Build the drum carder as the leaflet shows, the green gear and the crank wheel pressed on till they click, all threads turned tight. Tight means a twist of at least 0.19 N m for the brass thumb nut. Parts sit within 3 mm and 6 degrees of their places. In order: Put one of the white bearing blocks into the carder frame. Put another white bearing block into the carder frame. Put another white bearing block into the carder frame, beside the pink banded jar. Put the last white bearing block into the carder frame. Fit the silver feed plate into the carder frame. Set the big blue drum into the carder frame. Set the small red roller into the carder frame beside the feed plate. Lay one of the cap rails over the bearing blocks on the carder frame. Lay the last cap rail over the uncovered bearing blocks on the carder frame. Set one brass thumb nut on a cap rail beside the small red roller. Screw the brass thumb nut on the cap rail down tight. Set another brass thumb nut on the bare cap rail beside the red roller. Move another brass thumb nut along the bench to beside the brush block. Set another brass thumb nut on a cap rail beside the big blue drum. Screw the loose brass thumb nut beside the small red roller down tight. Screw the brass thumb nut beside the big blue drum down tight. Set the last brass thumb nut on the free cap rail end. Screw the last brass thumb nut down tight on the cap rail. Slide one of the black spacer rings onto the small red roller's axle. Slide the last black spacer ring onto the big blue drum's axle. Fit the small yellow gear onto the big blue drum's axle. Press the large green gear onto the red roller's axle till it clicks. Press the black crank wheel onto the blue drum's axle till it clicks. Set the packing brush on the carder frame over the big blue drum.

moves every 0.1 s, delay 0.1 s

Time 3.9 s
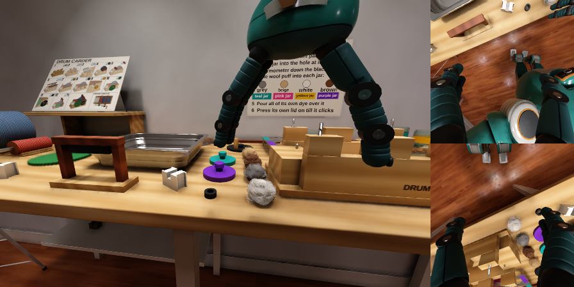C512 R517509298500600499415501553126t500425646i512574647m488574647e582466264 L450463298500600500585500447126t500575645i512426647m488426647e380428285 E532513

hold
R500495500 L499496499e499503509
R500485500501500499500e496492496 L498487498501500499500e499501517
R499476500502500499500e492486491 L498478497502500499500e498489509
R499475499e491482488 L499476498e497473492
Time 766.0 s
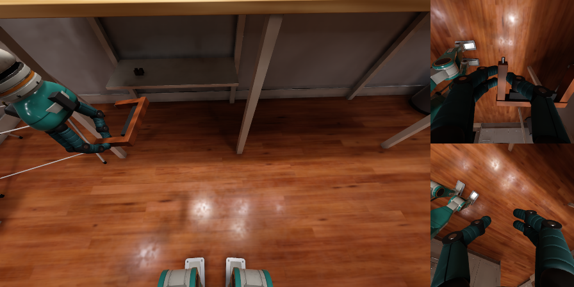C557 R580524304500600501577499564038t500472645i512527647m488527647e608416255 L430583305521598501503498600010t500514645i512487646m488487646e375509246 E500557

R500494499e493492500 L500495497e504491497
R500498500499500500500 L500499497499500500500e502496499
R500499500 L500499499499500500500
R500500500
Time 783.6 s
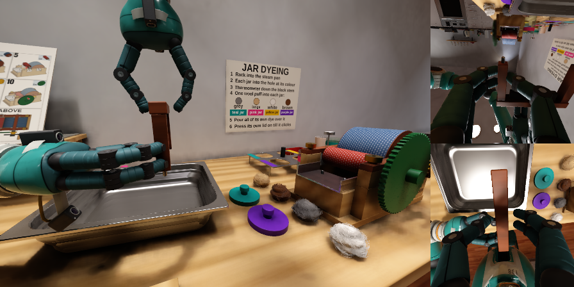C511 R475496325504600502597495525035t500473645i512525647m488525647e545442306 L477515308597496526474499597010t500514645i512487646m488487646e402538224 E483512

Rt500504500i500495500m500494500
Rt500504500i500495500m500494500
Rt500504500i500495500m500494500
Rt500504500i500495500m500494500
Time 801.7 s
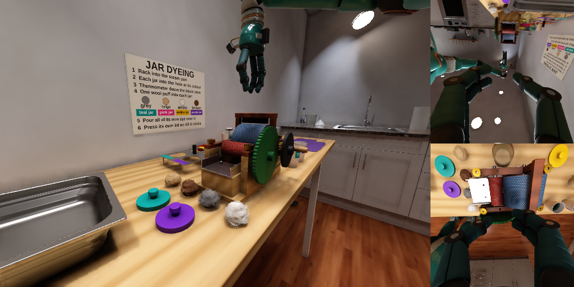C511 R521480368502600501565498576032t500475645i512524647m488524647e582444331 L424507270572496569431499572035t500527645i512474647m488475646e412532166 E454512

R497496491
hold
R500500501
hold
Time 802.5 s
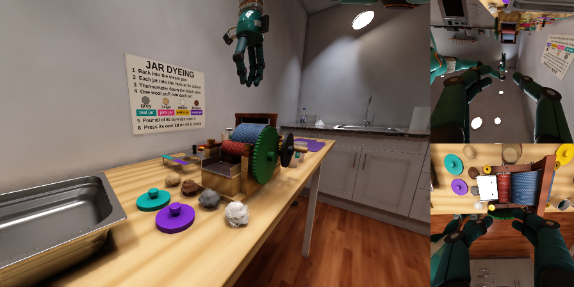C511 R520478366501600501565498576032t500475645i512524647m488524647e582443331 L424507270572496569431499572035t500527645i512474647m488475646e412532166 E454512

hold
hold
hold
hold
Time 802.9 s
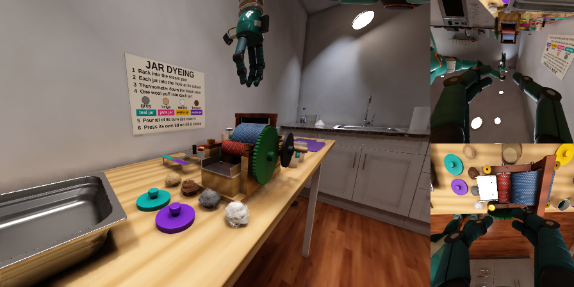C511 R521479366502600501565498576032t500475645i512524647m488524647e582443331 L424507270572496569431499572035t500527645i512474647m488475646e412532166 E454512

done
